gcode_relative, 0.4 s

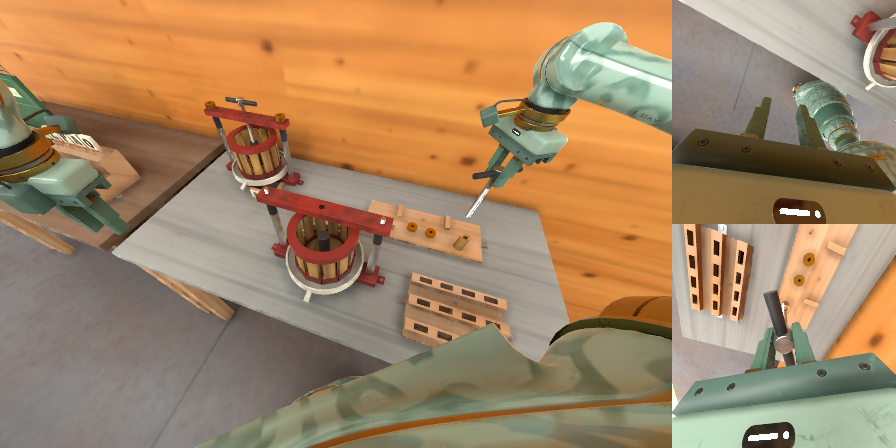R 382 -476 1075, 0 0 -100, 99 -11 1, 23. L 479 270 1094, -1 0 -100, -41 -91 0, 36. Base. Camera 130 -25 1392, 59 -20 -78, -32 -95 0

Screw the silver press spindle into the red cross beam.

T1 G91 G1 X7.5 Y36.5 Z62.8 A0.2 B0.2 C26.8 S13.3
